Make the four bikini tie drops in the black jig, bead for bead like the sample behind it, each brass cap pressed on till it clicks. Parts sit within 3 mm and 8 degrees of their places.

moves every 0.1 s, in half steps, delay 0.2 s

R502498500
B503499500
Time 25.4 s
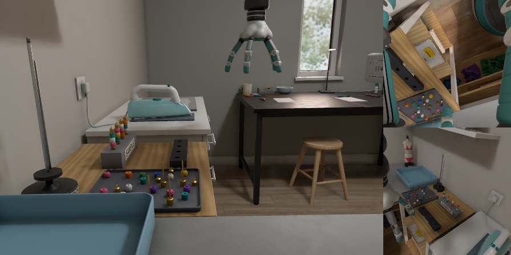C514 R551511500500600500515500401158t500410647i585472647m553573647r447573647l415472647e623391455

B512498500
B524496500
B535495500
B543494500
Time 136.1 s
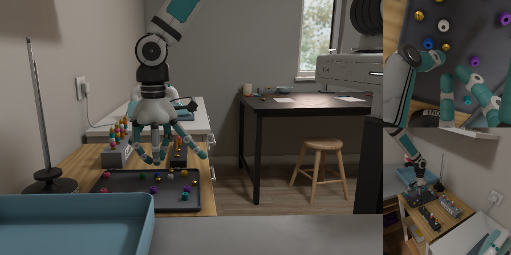C514 R477560419500600500450500413018t500483647i610465632m510514647r490514647l387463629e545421428

hold
R504512503
R504530503
R502544502
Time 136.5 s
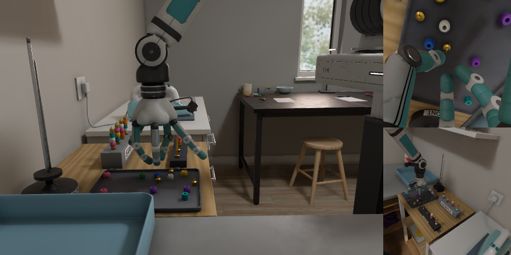C514 R477560419500600500450500413018t500483647i610465632m510514647r490514647l387463629e545422428

R502546502
R502538502
R502528502t500502500i503499497m498498500r501498500
R502516500t500505500m497496500r503496500
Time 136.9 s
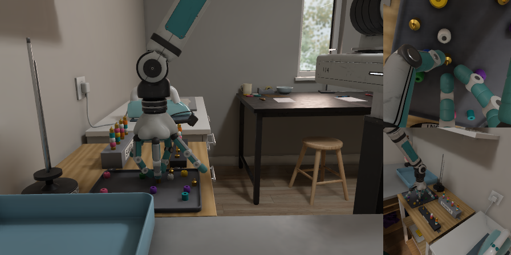C514 R477568419500600500450500413018t500483647i610465632m510514647r490514647l387463629e541427428

R502508500t500505500m497495500r503495500
Rt500502499m499499499r501499499
Rt500504498i501499499m497496498r503497498l502501502
Ri499500501r503497498l505502505
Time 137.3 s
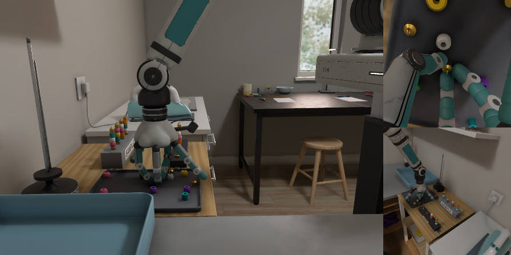C514 R477573419500600500450500413010t500487647i610465632m508510647r492511647l387463629e540430427

R502500502i497501503m497496498l506502505
Ri496501503l506502505
Ri496501503l505501504
R501498504i497501502m498497498r502498498l506502504
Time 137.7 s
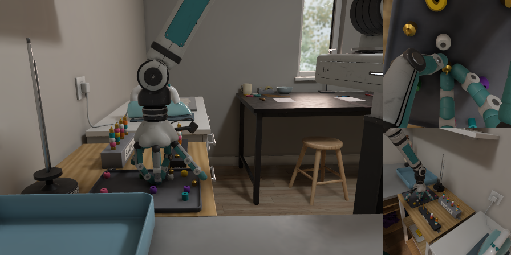C514 R477573419500600500450500413009t500487646i609465633m507510647r493510646l391465633e539430427

R503490507500502500500i496502503
R504476513500506500500i495502503
R506452530500514500500t500504498i495502503r501498499l504501502
R511434551500522500500i495501503l503501502
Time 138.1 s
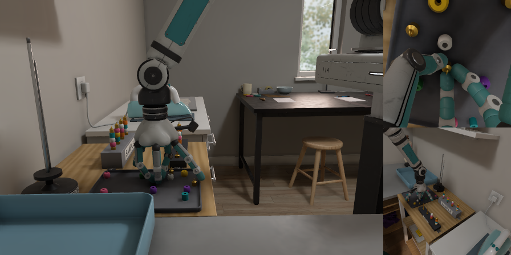C514 R477572420500600500449500414009t500487646i603467637m507509646r493510646l399467638e540430428

R512420574500534500500
R517418589500544498500
R517432599500548500500
R519454603500550500500
